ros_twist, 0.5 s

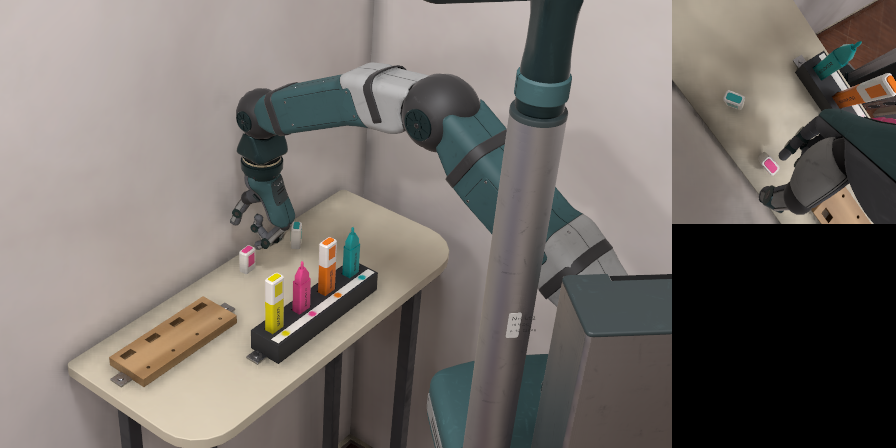R 559 422 79, 33 51 -80, -43 -67 -60, 24, tips 15 20 125, 15 74 126, 6 44 74. Base. Camera -905 455 1083, 82 -10 -56, -10 -99 3

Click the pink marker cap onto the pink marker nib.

twist: {linear: {x: -0.001, y: 0.003, z: -0.050}, angular: {x: 0.00, y: 0.00, z: 0.02}}
gripper: {position: 0.024}
thumb: {thumb_x: 0.000, thumb_y: 0.000, thumb_z: 0.000}
index: {index_x: 0.000, index_y: 0.000, index_z: 0.000}
middle: {middle_x: 0.000, middle_y: 0.000, middle_z: 0.000}
cmd_vel: {linear: {x: 0.000, y: 0.000}, angular: {z: 0.000}}
